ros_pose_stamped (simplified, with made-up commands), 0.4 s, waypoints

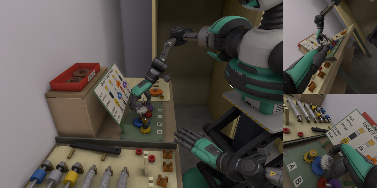R 461 -185 96, 1 0 -100, 98 21 1, 46, tips 15 13 124, 24 75 125, 6 74 125, -10 42 56, -22 42 51. L 318 108 50, 15 -44 -88, -31 83 -47, 30, tips 55 -104 74, 27 -144 97, 4 -153 102, -17 -145 98, -40 -122 85. Base. Camera 578 510 547, -15 -87 -47, -98 19 -3
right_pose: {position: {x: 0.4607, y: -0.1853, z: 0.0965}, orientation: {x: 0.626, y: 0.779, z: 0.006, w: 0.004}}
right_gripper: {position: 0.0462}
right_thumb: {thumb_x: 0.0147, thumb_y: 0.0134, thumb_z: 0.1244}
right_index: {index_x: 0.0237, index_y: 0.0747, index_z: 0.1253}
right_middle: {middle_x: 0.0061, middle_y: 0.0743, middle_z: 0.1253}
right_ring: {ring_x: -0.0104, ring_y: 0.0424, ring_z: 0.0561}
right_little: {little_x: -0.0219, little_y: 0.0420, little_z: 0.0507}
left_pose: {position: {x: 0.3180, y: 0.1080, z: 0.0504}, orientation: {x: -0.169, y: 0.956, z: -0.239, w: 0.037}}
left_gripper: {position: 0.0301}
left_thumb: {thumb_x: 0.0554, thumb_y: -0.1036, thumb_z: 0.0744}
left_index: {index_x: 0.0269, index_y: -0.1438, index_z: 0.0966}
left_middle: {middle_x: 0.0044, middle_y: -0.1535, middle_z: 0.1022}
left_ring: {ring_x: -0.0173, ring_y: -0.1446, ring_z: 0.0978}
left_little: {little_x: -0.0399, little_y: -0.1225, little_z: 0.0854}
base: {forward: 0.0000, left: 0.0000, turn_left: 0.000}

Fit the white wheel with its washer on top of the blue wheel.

right_pose: {position: {x: 0.4611, y: -0.1833, z: 0.0765}, orientation: {x: 0.629, y: 0.778, z: 0.004, w: 0.005}}
right_gripper: {position: 0.0314}
right_thumb: {thumb_x: 0.0158, thumb_y: 0.0318, thumb_z: 0.1216}
right_index: {index_x: 0.0227, index_y: 0.0657, index_z: 0.1243}
right_middle: {middle_x: 0.0061, middle_y: 0.0652, middle_z: 0.1230}
right_ring: {ring_x: -0.0102, ring_y: 0.0423, ring_z: 0.0563}
right_little: {little_x: -0.0209, little_y: 0.0402, little_z: 0.0520}
left_pose: {position: {x: 0.3181, y: 0.1077, z: 0.0509}, orientation: {x: -0.173, y: 0.955, z: -0.238, w: 0.038}}
left_gripper: {position: 0.0300}
left_thumb: {thumb_x: 0.0558, thumb_y: -0.1038, thumb_z: 0.0736}
left_index: {index_x: 0.0267, index_y: -0.1436, index_z: 0.0963}
left_middle: {middle_x: 0.0043, middle_y: -0.1528, middle_z: 0.1018}
left_ring: {ring_x: -0.0174, ring_y: -0.1447, ring_z: 0.0977}
base: {forward: 0.0001, left: -0.0001, turn_left: 0.000}
